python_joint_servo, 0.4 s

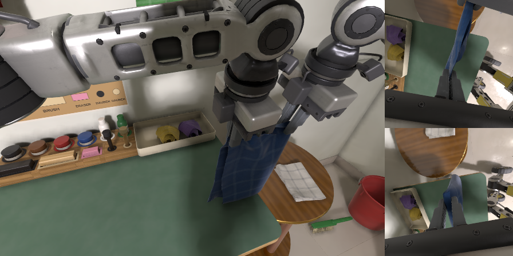R joints 123 66 -107 119 100 -86 -48, 404 -267 1034, 22 4 -98, -96 -16 -22, 13. L joints 103 -9 -83 83 88 -94 12, 385 -142 1032, 23 -6 -97, -96 -18 -22, 3. Torso joints 378. Base. Head -10 37. Camera 126 -16 1266, 79 -14 -60, -17 -99 0
right.servo_j([2.155, 1.158, -1.867, 2.078, 1.740, -1.508, -0.837])
right.gripper.move(0.013)
left.servo_j([1.792, -0.155, -1.446, 1.446, 1.543, -1.637, 0.207])
left.gripper.move(0.003)
torso.move(0.378)
base.move(0.000, 0.000, 0.000)
head.move(-0.173, 0.645)

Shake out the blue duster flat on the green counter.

right.servo_j([2.178, 1.100, -1.825, 2.045, 1.770, -1.526, -0.810])
right.gripper.move(0.010)
left.servo_j([1.751, -0.019, -1.412, 1.600, 1.485, -1.539, 0.250])
left.gripper.move(0.005)
head.move(-0.173, 0.643)
